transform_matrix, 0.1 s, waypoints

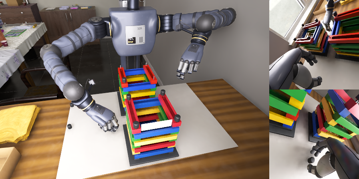R 613 -228 28, 0 0 -100, 43 90 0, 30, tips 15 24 124, 24 70 125, 6 70 125, -10 40 66, -21 39 59. L 531 136 207, 0 -1 -100, -69 72 0, 41, tips 15 -19 124, 24 -74 125, 6 -75 125, -10 -41 66, -21 -39 59. Base. Camera 1057 -193 564, -78 15 -61, 20 98 0
right matrix: -0.901 0.433 -0.002 0.613 0.433 0.901 0.000 -0.228 0.001 -0.001 -1.000 0.028; gripper: 0.030; thumb: 0.015 0.024 0.124; index: 0.024 0.070 0.125; middle: 0.006 0.070 0.125; ring: -0.010 0.040 0.066; little: -0.021 0.039 0.059
left matrix: -0.720 -0.694 -0.001 0.531 -0.694 0.720 -0.006 0.136 0.005 -0.003 -1.000 0.207; gripper: 0.041; thumb: 0.015 -0.019 0.124; index: 0.024 -0.074 0.125; middle: 0.006 -0.075 0.125; ring: -0.010 -0.041 0.066; little: -0.021 -0.039 0.059
base: 0.000 0.000 0.000

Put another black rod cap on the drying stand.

right matrix: -0.901 0.433 0.000 0.613 0.433 0.901 0.000 -0.228 0.000 -0.001 -1.000 0.028; gripper: 0.020; thumb: 0.015 0.029 0.124; index: 0.024 0.064 0.125; middle: 0.006 0.066 0.125; ring: -0.010 0.041 0.065
left matrix: -0.720 -0.694 -0.001 0.531 -0.694 0.720 -0.006 0.136 0.005 -0.004 -1.000 0.208; thumb: 0.016 -0.019 0.124; index: 0.024 -0.075 0.125; ring: -0.010 -0.041 0.065
base: 0.000 0.000 0.001
